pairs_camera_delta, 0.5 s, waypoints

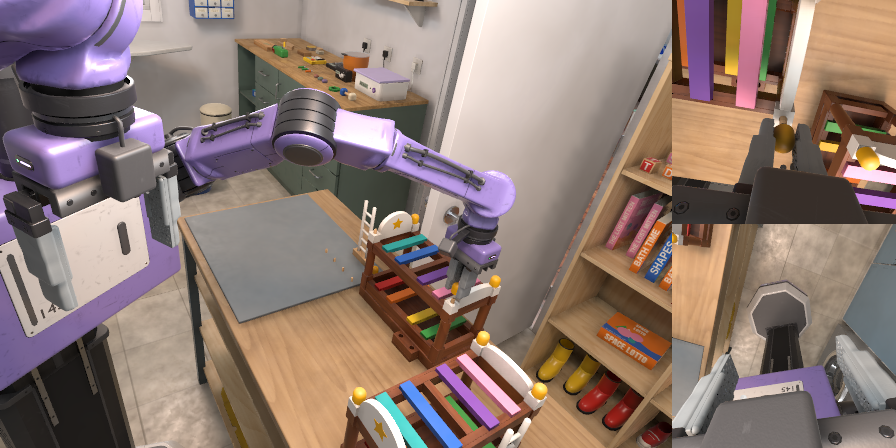R -190 29 382, -10 84 54, -49 43 -76, 94. L 240 124 869, -10 84 54, 52 50 -69, 20. Base. Camera 793, 10 -84 -54

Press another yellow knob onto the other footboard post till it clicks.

R: position x=-1 y=+0 z=+0 | L: position x=-1 y=+8 z=+6 rotation rx=-0.1 ry=+0.1 rz=-0.2 grip=-9 | base forward=+0 left=+0 turn_left=+0.0
